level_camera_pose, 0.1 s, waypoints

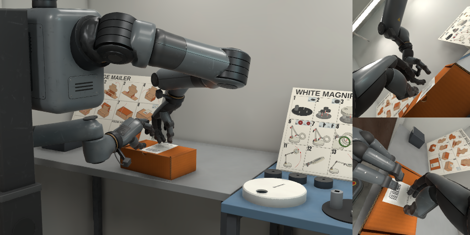R -35 386 1638, 14 98 -12, -60 18 78, 30, tips 17 23 123, 25 68 125, 6 71 125, -13 40 67. L -95 375 1588, 40 48 78, -42 85 -31, 26, tips 16 -25 124, 25 -68 125, 6 -68 125, -13 -41 66. Base. Camera 494, 0 19 98, 100 -1 0
R491597659514598488440518578030t500500500i500500500m500500500r500500500 L476594647540548578458585469026t500500500i500500500m500500500r500500500 B500500500

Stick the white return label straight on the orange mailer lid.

R489596656514598489440517578030i500503500r500500501 L466589652540548578458585469027i500501500
